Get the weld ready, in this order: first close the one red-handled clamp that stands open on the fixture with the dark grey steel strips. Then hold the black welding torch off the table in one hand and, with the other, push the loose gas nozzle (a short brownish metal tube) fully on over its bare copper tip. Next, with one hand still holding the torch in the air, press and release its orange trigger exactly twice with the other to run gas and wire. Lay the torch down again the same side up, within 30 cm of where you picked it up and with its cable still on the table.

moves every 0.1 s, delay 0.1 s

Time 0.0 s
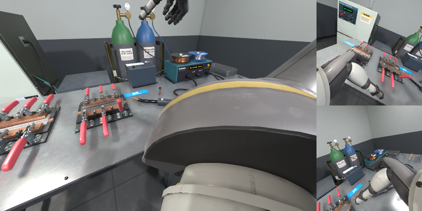C536 R500493344438555556562489578080t513490603i518589604m503590605r489590602l476588586e590489300 L411532256542551575589494454080t513510603i518411604m503411605r489410602l476412586e421573166 E429536

hold
R502497499 L501496500e500493495
R504490498500500501500e505492504 L503487499500500501500e503479487
R506481498501500502500e507481508 L504477498501500502500e508466482
R506475499e506472509 L505472498e512460483
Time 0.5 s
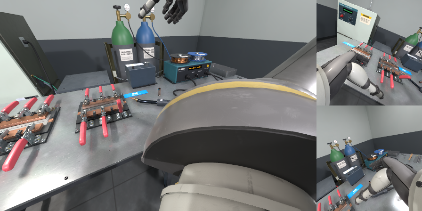C536 R498492344437553557562490578080t513490603i518589604m503590605r489590602l476588586e588490303 L408530256542552575589496454080t513510603i518411604m503411605r489410602l476412586e419568162 E429536

R504472499500500501500e503468509 L502471499500500501500e512459487
R500476500e502468509 L499477500e513465490
R498480501e500469509 L499481500e514470492
R499481500e499470510 L500481500e514471493
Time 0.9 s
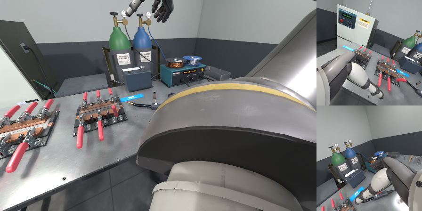C536 R489492347437553557562490578080t513490603i518589604m503590605r489590602l476588586e579486310 L399529259541552575589496454080t513510603i518411604m503411605r489410602l476412586e414562161 E429536

R498481500500500499500e499470510 L499482501500500499500e514471494
R497482501e497471511 L498484501e514472495
R495484502500500499500e495473512 L496487501e514473495
R494490502e494475514 L496493501499499499500e514477495
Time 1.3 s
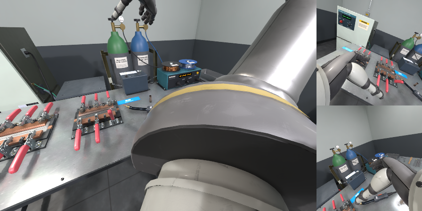C536 R479493351438554557562489578080t513490603i518589604m503590605r489590602l476588586e569483318 L389531263542552575588496454080t513510603i518411604m503411605r489410602l476412586e411559162 E429536

R494497502499500499500e493488514 L496500501499499498500e509487496
Re495499509 L498503501e503496498
R497501501
hold
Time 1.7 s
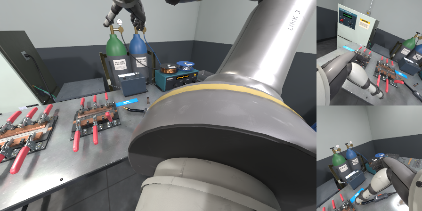C536 R474496352438555556562489578080t513490603i518589604m503590605r489590602l476588586e564483323 L385535264542551575589493454080t513510603i518411604m503411605r489410602l476412586e411559161 E429536

L502497499
E501500
E516502
E544505
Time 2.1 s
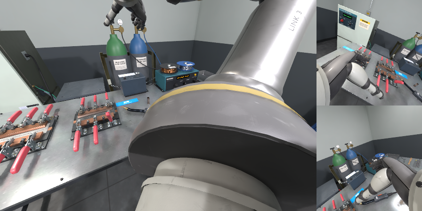C536 R476496353439555557563490577080t513490603i518589604m503590605r489590602l476588586e565483322 L386535266543552574588493453080t513510603i518411604m503411605r489410602l476412586e410559163 E430536

E577509
E601512
E608512
E595511
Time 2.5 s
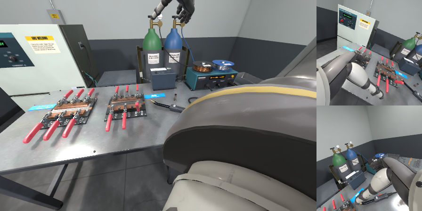C539 R524495354465555576587490548080t513490603i518589604m503590605r489590602l476588586e595483292 L408534307568552552564494424080t513510603i518411604m503411605r489410602l476412586e392558203 E452539

E564507
hold
hold
hold
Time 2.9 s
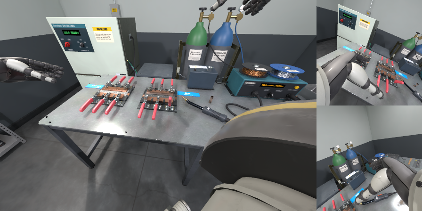C540 R551494346482555582595490528080t513490603i518589604m503590605r489590602l476588586e606482270 L427533326578552536546494411080t513510603i518411604m503411605r489410602l476412586e389558228 E464540

hold
hold
hold
hold
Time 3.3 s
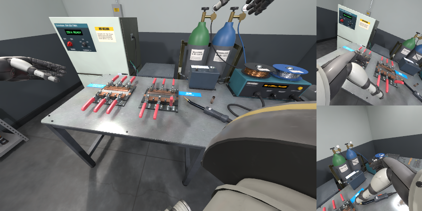C540 R551494346482555582596490527080t513490603i518589604m503590605r489590602l476588586e607482270 L427533326578552536546494411080t513510603i518411604m503411605r489410602l476412586e389558228 E464540

Rt508504502i500503499m500501500
Rt534525500i501510495m500509498r500504499
Rt549551488i503523486m500520495r498514494l498504498
Rt541571470i504527480m500531486r497520490l494509493
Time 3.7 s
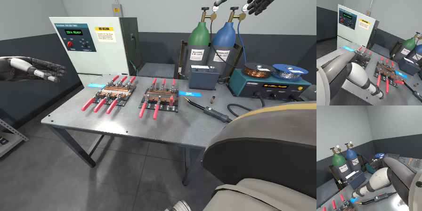C540 R551494346482555582596490527075t544510604i519597601m503599604r489595601l476588585e607482270 L427533326578552536546494411080t513510603i518411604m503411605r489410602l476412586e389558228 E464540

Rt506575460m500529483r497522486l491513488
Rt487553469i502511490m500515489r498514490
Rt482528483i501505495m500507494r499508493
Ri501503496m501504496r499507493
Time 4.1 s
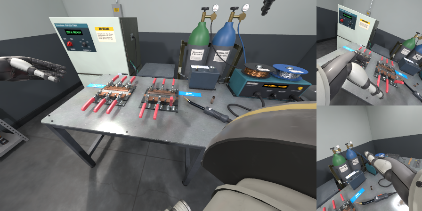C540 R551494346482555582596490527025t552584564i522618585m503625589r486616587l468600576e607482270 L427533326578552536546494411080t513510603i518411604m503411605r489410602l476412586e389558228 E464540

Rt494503499i500500499m501503497l499503497
R499502503500499499500i500500499m500502498
R498504506499497498500i500503496
R495507512497494497500l499502498
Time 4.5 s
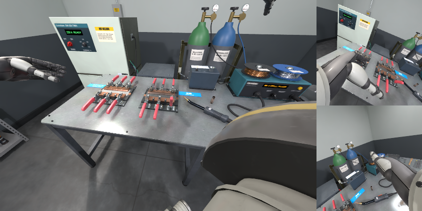C540 R551495347482556581595488529023t546587563i522616586m504629585r485621582l467602573e607482271 L427533326578552536546494411080t513510603i518411604m503411605r489410602l476412586e389558228 E464540

R493511519497491495500i501504495l499502498
R491515525496489494500
R489519528495487493500l500502498
R488522530495486492500l500501499
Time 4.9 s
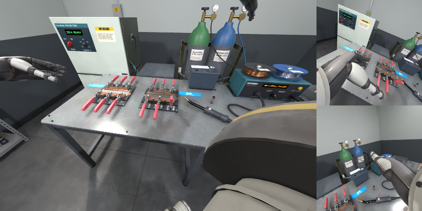C540 R547502357474563573587483546024t546587563i522618585m503629585r485621582l466604571e607486279 L427533326578552536546494411080t513510603i518411604m503411605r489410602l476412586e389558228 E464540

R488524530496486491500
R488527529496486491500
R488529528496486491500e498509519
R488531527497486490500
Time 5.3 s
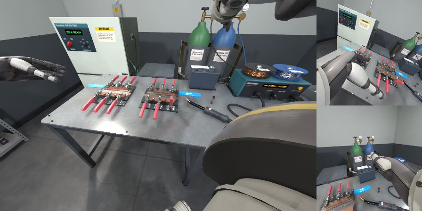C540 R541514370469572563572475565024t546587563i522618585m503629585r485621582l466604570e607491288 L427533326578552536546494411080t513510603i518411604m503411605r489410602l476412586e389558228 E464540

R488533526497486490500
R488537524497486490500 L500500500
R489539523498487490500e495512520
R489540520499487489500e494511520
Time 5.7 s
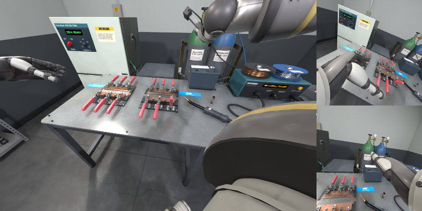C540 R536531381469579553552468579024t546587563i522618585m503629585r485621582l466604570e605496298 L427533326578552536546494411080t513510603i518411604m503411605r489410602l476412586e388558228 E464540

R488542518499487489500i500499500e494514521
R488544516499487489500i500502497e493517522
R489546514499487489500e492518521
R489546511500488488500e492518520
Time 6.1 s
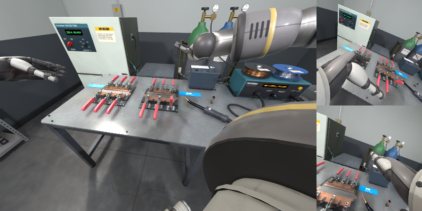C540 R531551388474585545529462588023t546587563i522617585m503629585r485621582l466604570e602503307 L427533326578552536546494411080t513510603i518411604m503411605r489410602l476412586e389558228 E464540

R488547508500488488500e492518520
R488548505500488489500e490518520
R489548503500488489500e488516519
R489549501501488488500e485513519
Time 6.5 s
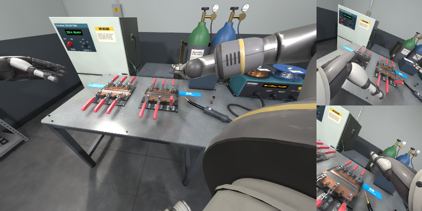C540 R525572391482589541504459591024t546587563i522618585m503629585r485621582l466604570e596510317 L427533327578552536546494411080t513510603i518411604m503411605r489410602l476412586e388558228 E464540

R489549498501488489500e482510519
R490547497501490490500
R492544496501492492500
R495539497500495495500
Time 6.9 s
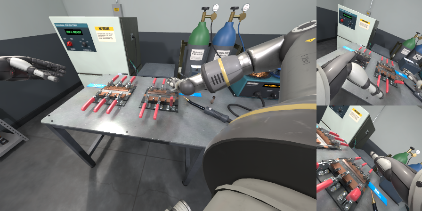C540 R522593389490591540484459590024t546587563i522618585m503629585r485621582l466604570e588515325 L427533326578552536546494411080t513510603i518411604m503411605r489410602l476412586e388558228 E464540

R496532498500497497500
R498523499500498498500
R500515499
R500507500i500499500
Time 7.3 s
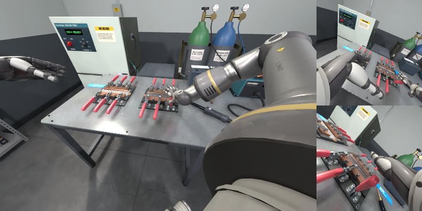C540 R521604389492591540479459589024t546587563i522618585m503629585r485621582l466604570e583520329 L427533326578552536546494411080t513510603i518411604m503411605r489410602l476412586e389558228 E464540

Ri500502497
R500500500
hold
hold
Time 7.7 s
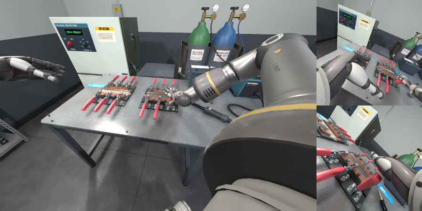C540 R521605389491591540479459589024t546587563i522618585m503629585r485621582l466604570e583520329 L427533326578552536546494411080t513510603i518411604m503411605r489410602l476412586e389558228 E464540

R501499501
R506497503501501500500
R513493505502502499500
R520490507503504498500
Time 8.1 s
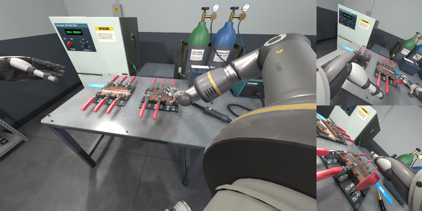C540 R524603390493591541480458589024t546587563i522618585m503629585r485621582l466604570e586520327 L427533326578552536546494411080t513510603i518411604m503411605r489410602l476412586e389558228 E464540

R526487509504505498500e523508486
R532487509504506497500e528513482
R534489508503507497500e530518479
R533492505502507497500e530525477
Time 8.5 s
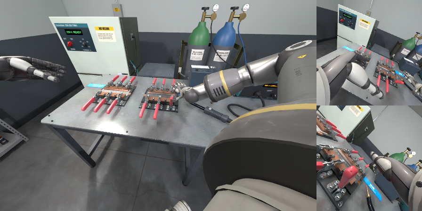C540 R537597394500589546487454588024t546587563i522618585m503629585r485621582l466604570e597525319 L427533326578552536546494411080t513510603i518411604m503411605r489410602l476412586e388558228 E464540

R529496501501506498500e528532475
R522502499500504499500e523539475
R514506497499503500500i500499500e515544477
R502510495498501501500i500502497e509550480
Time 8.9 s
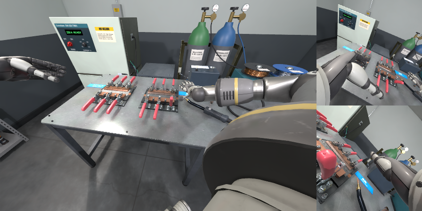C540 R548598394505589546492455589024t546587563i522618585m503629585r485621582l466604570e608542309 L427533326578552536546493411080t513510603i518411604m503411605r489410602l476412586e388558228 E464540

R489511494497499502500e500552485
R481513493497497502500e492551489
R472509495497495502500e486548493
R467507495498494502500e481544496
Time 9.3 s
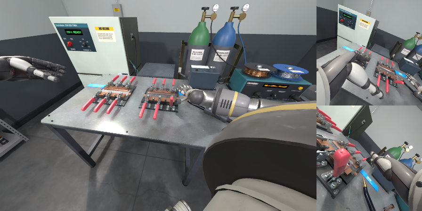C540 R539603391500591542490459590024t546587563i522618585m503629585r485621582l466604570e605564304 L427533326578552536546494411080t513510603i518411604m503411605r489410602l476412586e388558228 E464540

R465504496499493503500e480537498
R466501496499493503500e480530500
R471499496499494502500e482523501
R478498498500495501500e486516501
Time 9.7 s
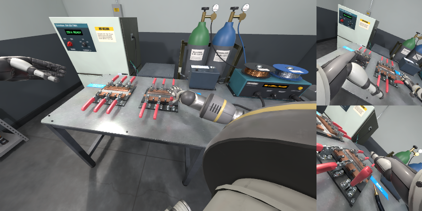C540 R524603389493592540482460590024t546587563i522618585m503629585r485621582l466604570e596578304 L427533326578552536546494411080t513510603i518411604m503411605r489410602l476412586e389558228 E464540

R487499499500497501500e492509500
R495500499500499501500
hold
R500500500
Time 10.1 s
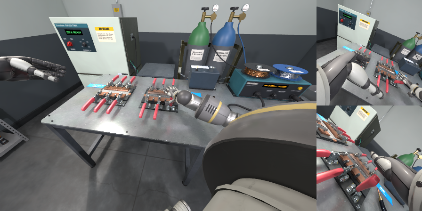C540 R521603389491591540480459589024t546587563i522618585m503629585r485621582l466604570e593581304 L427533326578552536546494411080t513510603i518411604m503411605r489410602l476412586e388558228 E464540

hold
hold
R500503500
R500506500i500499500
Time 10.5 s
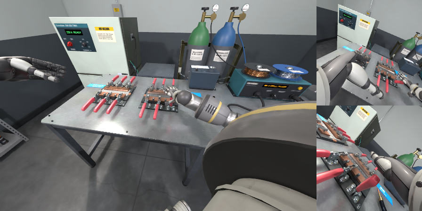C540 R521604389491591540480459589024t546587563i522618584m503629585r485621582l466604570e593581304 L427533326578552536546494411080t513510603i518411604m503411605r489410602l476412586e389558228 E464540

R500512498i501502497
R499516496501500500500
R498518492503499501500
R497519487505500501500i500503496
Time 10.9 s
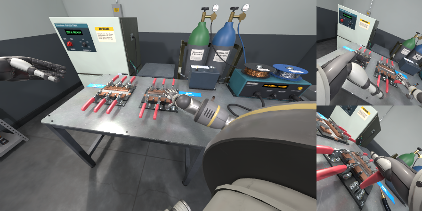C540 R520610387490590542480457588024t546587563i522618585m503629585r485621582l466604570e593585300 L427533326578552536546494411080t513510603i518411604m503411605r489410602l476412586e389558228 E464540

R496519482506500501500
R496524479506500501500
R496527482507500502500
R497529485507500502500
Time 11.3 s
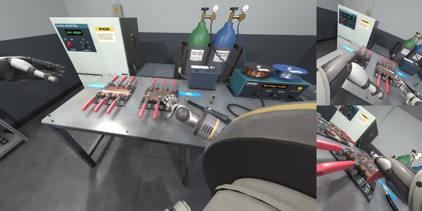C540 R518618379488585551481448583024t546587563i522618585m503629585r485621582l466604570e591594289 L427533327578551536546494411080t513510603i518411604m503411605r489410602l476412586e389558228 E464540

R498529489505500501500e491519475
R500526492504500501500e492514480
R500524496
R500521498501500501500
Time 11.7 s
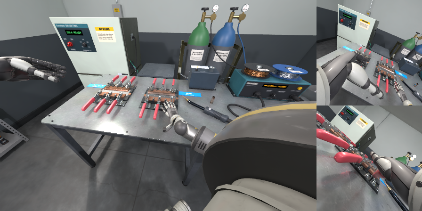C540 R517627374487581557481442579024t546587563i522618585m503629585r485621582l466604570e587601280 L427533326578552536546494411080t513510603i518411604m503411605r489410602l476412586e389558228 E464540

R500519499
R500522499i500499500
R500524499i500502497
R500528499
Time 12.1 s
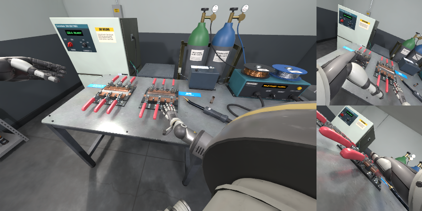C540 R517630374486580558481440578023t546587563i522616586m503629585r485621582l466604570e586603278 L427533327578551536546494411080t513510603i518411604m503411605r489410602l476412586e388558229 E464540

R500530500
R500532500499501500500
R500532501
R501530503
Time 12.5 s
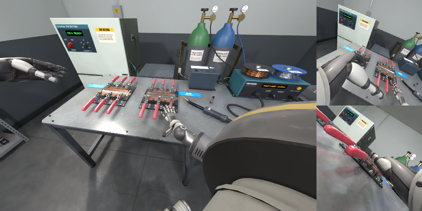C540 R516634373487581558481441578024t546587563i522618585m503629585r485621582l466604570e584605276 L427534327578551536546494411080t513510603i518411604m503411605r489410602l476412586e388558229 E464540

R501523505
hold
Rr499498502
Rr498498502
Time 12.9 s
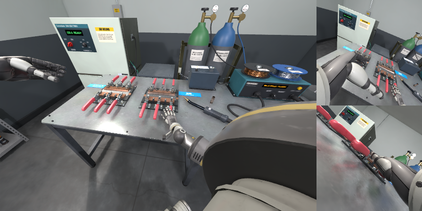C540 R517637372487580559482440578024t546587563i522618585m503629585r486623581l466604570e582606273 L427533326578551536546494411080t513510603i518411604m503411605r489410602l476412586e388558229 E464540

Rr498498502 Lt500499500i500501500m500501500r500501500l500501500
R501505505r498498503 L501503503500501500500t500496501i500504501m500504500r500505500l500503502
R502498506 L502506504t500493501i500507501m500508500r500508500l500505503
R504486507e512490513 L504511505500501500500t500490501i500509501m500510500r500510500l500507504
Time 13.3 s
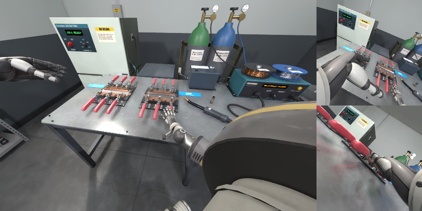C540 R517636372487580559482440578024t546587563i522618585m503629585r486622582l466604570e583606273 L428534327578551536545494411079t513507604i518415605m503414605r490415602l476415587e389558228 E464540

R506474507e518485517 L506514505501502500500t500489500i500511500m500511500r500510500l500507504
R509466505499501502500r500500499e519484514 L508518504501502499500t500489500i500511500m500511500r500511500l500508503
R514465505499503503500i500499500r501501498e518484510 L508521505501502499500t500494500i500502500m500502500r500505500
R522471507499506505500i501502497e515487503 L509523506501503500500t500498500i500500499m500501500r500501500l500504501
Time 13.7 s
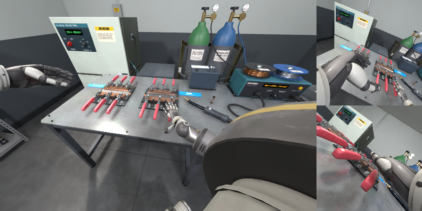C540 R521622375486580558485441579024t546587563i522618585m503629585r485620583l466604570e591599279 L431541328579550534542495409055t513494604i518427606m503426605r490427602l477424591e390563228 E464540

R529479509499509507500e511492496 L509523506501503500500t500498500i500502500m500502500r500501500l500503501
R534488509499511509500e507497491 L509523506500503499500t500491500i500504500r500503500
R537493510500512510500i500503496e504501487 L509523506500502499500t500499500i500502500m500501500r500501500l500501500
R539496511500513511500e502502487 L509523506501502500500t499500500i500501500m500502500r500502500l500501500
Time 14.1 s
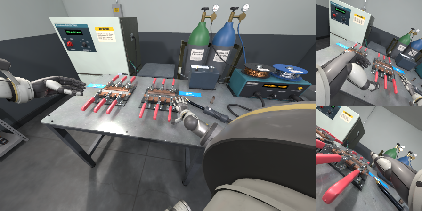C540 R536616379485579559506441581024t546587563i522618585m503629585r485621582l466604570e595597275 L435551331581550531538495408048t513489605i518429605m503428605r490428602l477427592e393569228 E464540

R540497511499513511500 L509523506501503500500t500503500
R541497510499513511500 L509522506501503499500i500501500r500501500
R540497510499514511500 L509524506501502499500
R539496511499514511500 L509523506501502500500
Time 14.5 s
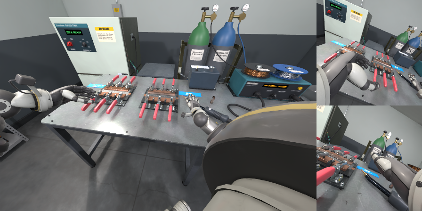C540 R554614384483577561532446577024t546587563i522618585m503629585r485621582l466604570e595598271 L439561334583549529534497406050t513492605i518429605m503429605r490429602l477427592e396574229 E464540

R540496511499513511500e500501498 L509522506501503500500
R540496511500513511500e501499500 L509522506501503500500
R540496510499514511500e500500502 L509523506501503500500
R540496510499514511500e499500504 L509522505
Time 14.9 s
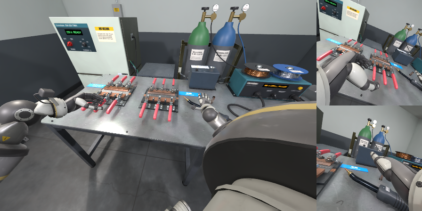C540 R572612389483575564556455569024t546587563i522618585m503629585r485621582l466604570e595598271 L444571336584548525530499405050t513492605i518429605m503429605r490429602l477427592e400579230 E464540

R539496511499513511500 L509523505500502499500
R539495511499513511500i500499500 L509522506501503499500
R540496510499514511500i500502497 L509523506501503500500
R540496510499514511500e499497511 L508520506501502500500
